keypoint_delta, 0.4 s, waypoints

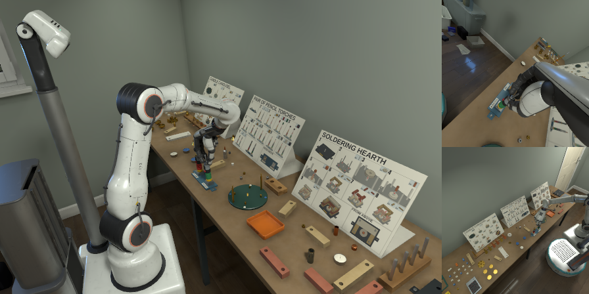R -108 692 1169, 0 100 -1, -65 1 76, 13, tips 21 49 176, 33 85 177, 9 82 177, -14 58 85, -30 58 77. Base. Camera 827, -3 48 88, 100 7 0

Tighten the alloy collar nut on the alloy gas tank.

R499500497482501508521500498t501504499i500498500m500499499r499501499l501500500 B500500500
